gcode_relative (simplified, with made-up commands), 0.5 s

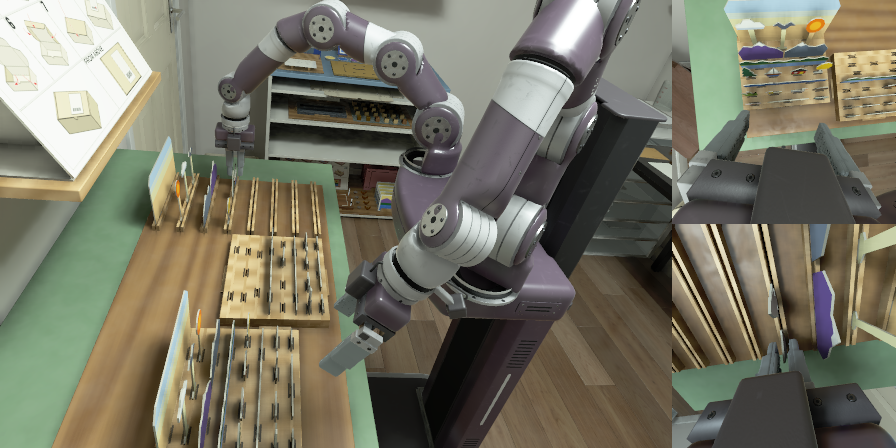R 512 -350 61, -1 0 -100, 100 2 -1, 16. L 302 317 205, 44 -11 -89, -24 -97 0, 94. Base. Camera 399 721 675, -13 -80 -58, -99 7 13

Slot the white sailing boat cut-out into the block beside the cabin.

T1 G91 G1 X-0.3 Y1.0 Z-1.6
